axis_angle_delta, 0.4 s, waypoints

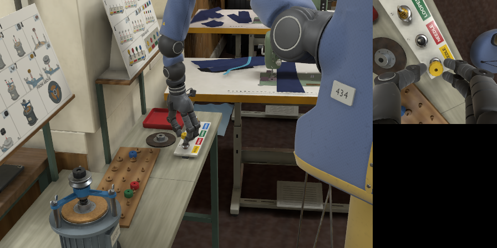R 49 -781 79, -10 1 -99, -6 100 2, 33, tips 0 -28 176, 15 27 178, -15 27 178. Base. Camera 1062 538 936, -55 -71 -44, -78 63 -4

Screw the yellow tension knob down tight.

position: -0.2 0.1 0.2; rotation: 0.02 -0.20 0.98 26.6; gripper: 3.3; thumb: 0.0 -0.1 0.0; index: 0.0 0.0 0.0; middle: 0.0 0.0 0.0
base: 0.0 0.0 0.0
